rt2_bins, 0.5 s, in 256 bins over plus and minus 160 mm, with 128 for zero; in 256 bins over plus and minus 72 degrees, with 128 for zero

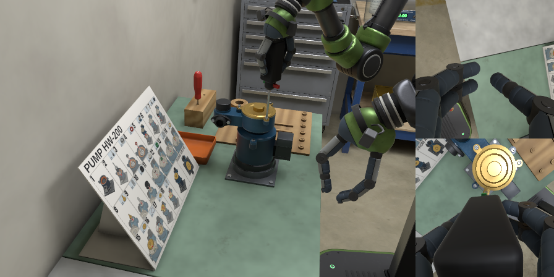R 492 33 350, 8 -7 -99, -73 -69 -1, 36, tips 0 -27 145, 12 26 146, -12 27 146. L 399 457 293, 34 25 -91, 87 -45 20, 13, tips 0 15 145, 12 -14 147, -12 -15 147. Base. Camera 590 1042 740, 5 -85 -52, -100 -7 2

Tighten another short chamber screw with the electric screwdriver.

0 128 129 127 128 128 128 212 128 128 128 128 128 128 128 128 128 128 128 128 128 128 128 230 128 128 128 128 128 128 128 128 128 128 128 128
